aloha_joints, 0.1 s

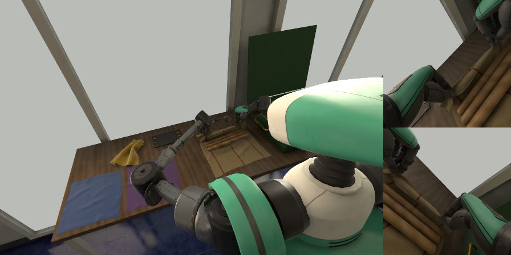R joints 93 46 -91 102 -130 55 -126, 604 -107 64, 13 3 -99, 96 26 14, 0, tips 13 42 124, 20 48 125, 5 51 125, -13 47 122, -28 49 109. L joints 79 41 -73 101 44 -64 48, 602 81 63, 12 -3 -99, -96 26 -13, 0, tips 14 -40 125, 17 -52 126, 5 -48 126, -12 -47 122, -28 -49 109. Torso joints 224. Base. Camera -90 318 700, 75 -17 -63, -29 -95 -8
[1.371, 0.707, -1.281, 1.759, 0.775, -1.115, 0.839, 0.00, 0.014, -0.040, 0.125, 0.017, -0.052, 0.126, 0.005, -0.048, 0.126, -0.012, -0.047, 0.122, -0.028, -0.049, 0.109, 1.619, 0.802, -1.583, 1.781, -2.266, 0.955, -2.205, 0.00, 0.013, 0.042, 0.124, 0.020, 0.048, 0.125, 0.005, 0.051, 0.125, -0.013, 0.047, 0.122, -0.028, 0.049, 0.109, 0.224, 0.000, 0.000, 0.000]

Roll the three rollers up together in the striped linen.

[1.354, 0.735, -1.280, 1.826, 0.733, -1.123, 0.882, 0.00, 0.019, -0.071, 0.110, 0.020, -0.035, 0.118, 0.005, -0.038, 0.121, -0.012, -0.047, 0.122, -0.028, -0.049, 0.109, 1.606, 0.840, -1.583, 1.850, -2.323, 0.955, -2.155, 0.00, 0.019, 0.070, 0.110, 0.019, 0.033, 0.118, 0.005, 0.044, 0.122, -0.013, 0.048, 0.122, -0.028, 0.049, 0.109, 0.224, 0.000, 0.000, 0.000]
